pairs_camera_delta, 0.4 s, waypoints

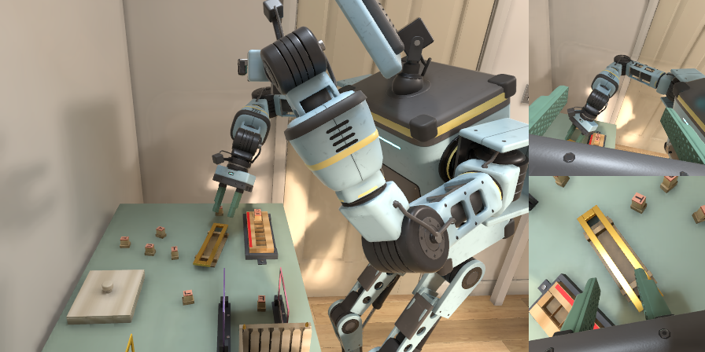R -116 99 1087, -31 95 -7, -85 -24 47, 42. L 20 -201 719, -9 -21 97, 100 -2 9, 110. Base. Camera 651, 4 -91 -42

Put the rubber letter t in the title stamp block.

R: position x=-92 y=+37 z=-58 rotation rx=-1.0 ry=+29.7 rz=+13.5 | L: position x=+0 y=+1 z=+0 | base forward=+0 left=+0 turn_left=+0.0
